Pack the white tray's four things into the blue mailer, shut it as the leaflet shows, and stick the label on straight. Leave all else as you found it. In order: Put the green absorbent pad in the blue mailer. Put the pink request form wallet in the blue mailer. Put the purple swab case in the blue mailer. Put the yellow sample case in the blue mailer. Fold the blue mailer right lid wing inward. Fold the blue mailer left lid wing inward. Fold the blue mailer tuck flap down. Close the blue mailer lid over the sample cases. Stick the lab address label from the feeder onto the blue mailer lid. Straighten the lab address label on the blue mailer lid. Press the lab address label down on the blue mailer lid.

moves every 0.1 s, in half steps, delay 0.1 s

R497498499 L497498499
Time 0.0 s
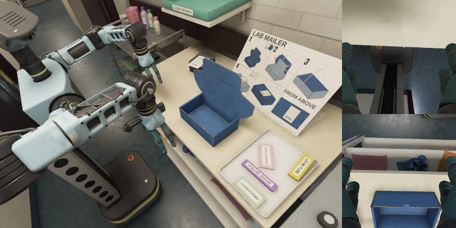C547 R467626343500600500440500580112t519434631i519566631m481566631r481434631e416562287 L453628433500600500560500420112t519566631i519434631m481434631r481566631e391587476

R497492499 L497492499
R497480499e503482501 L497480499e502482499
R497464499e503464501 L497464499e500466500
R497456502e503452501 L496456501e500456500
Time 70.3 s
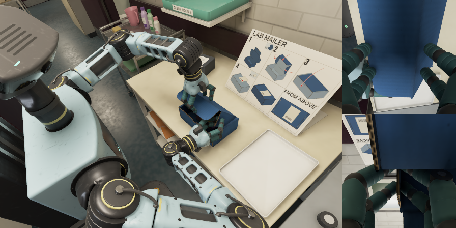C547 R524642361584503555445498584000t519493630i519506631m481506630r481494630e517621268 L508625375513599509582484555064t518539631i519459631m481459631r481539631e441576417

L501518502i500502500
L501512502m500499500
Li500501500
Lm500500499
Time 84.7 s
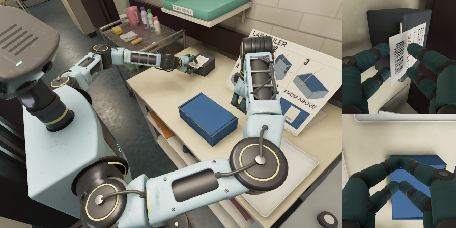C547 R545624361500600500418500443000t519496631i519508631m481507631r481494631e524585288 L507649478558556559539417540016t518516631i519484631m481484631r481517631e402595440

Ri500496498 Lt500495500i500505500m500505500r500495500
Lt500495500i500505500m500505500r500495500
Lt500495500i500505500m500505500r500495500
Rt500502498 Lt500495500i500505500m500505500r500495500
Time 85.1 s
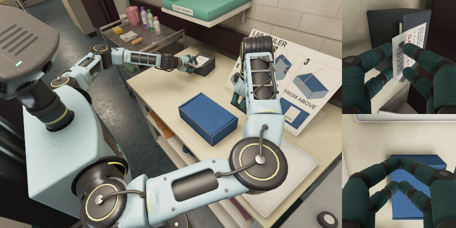C547 R545624361500600500418500443000t519495631i519508631m481507631r481494631e524585289 L507649478558556559539417540006t518511631i519489631m481489631r481512631e402595440

Lt500495500i500505500m500505500r500495500
Lt500495500i500505500m500505500r500495500
Lt500499500i500503500m500503500r500497500
Lt500496497i500506497m500506497r500495497
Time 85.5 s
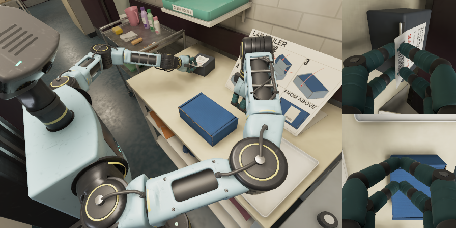C547 R545624361500600501418500443000t519495630i519508631m481507631r481494631e524585289 L507649478558556559539417540000t518507632i519492632m481492632r481508632e402595440

Lt500493496i500511494m500511494r500490495
Lt500490494i500514492m500514492r500486492
Rr500504498 Lr500487493
Rm500496498 Lt500491496i500512494m500512494
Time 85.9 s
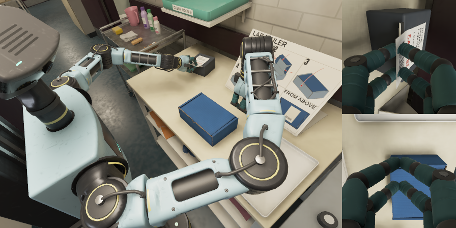C547 R545624361500600500418500443000t519495630i519508631m481507631r481494631e524585289 L508649479558556559539417540000t518506630i519494630m481494630r481507630e402595440

Lr500488494
L500492500
Ri500497498 L506478505
L512464511502500499500
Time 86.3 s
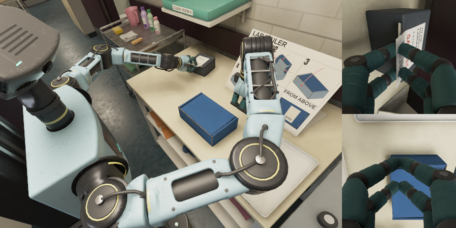C547 R545624361500600500418500443000t519495630i519508631m481506631r481494631e524585288 L508648479558556559539417540000t518506630i519494630m481494630r481506630e402595440

L515454514505500497500
L516448516507500493500
L516442516510500490500e512484499
L516436509512500489500
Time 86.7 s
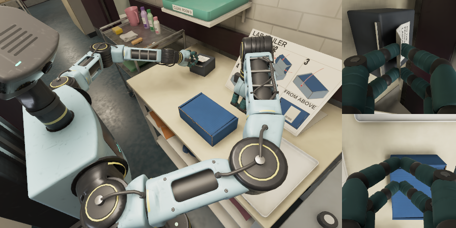C547 R545624361500600500418500443000t519495630i519508630m481506631r481494631e524585289 L511640482560552561536415537000t518506630i519495630m481495630r481506630e403593440

L514432495512502489500
L509442464509504492500
L504458422502508499500
L498474387496512505500
